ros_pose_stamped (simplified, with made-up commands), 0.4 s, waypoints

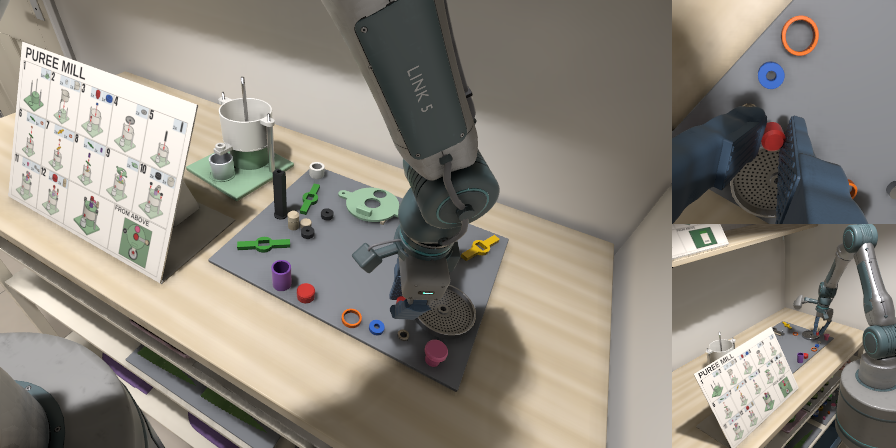R 480 -234 79, 14 8 -99, 84 53 16, 14. Base. Camera 113 -322 546, 64 36 -68, 54 -84 6
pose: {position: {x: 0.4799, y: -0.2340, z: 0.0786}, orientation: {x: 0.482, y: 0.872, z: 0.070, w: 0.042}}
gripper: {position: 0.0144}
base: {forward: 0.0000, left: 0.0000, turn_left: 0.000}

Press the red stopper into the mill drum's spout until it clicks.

pose: {position: {x: 0.5138, y: -0.0993, z: 0.1211}, orientation: {x: 0.348, y: 0.934, z: 0.076, w: 0.028}}
gripper: {position: 0.0100}
base: {forward: 0.0001, left: -0.0002, turn_left: 0.000}
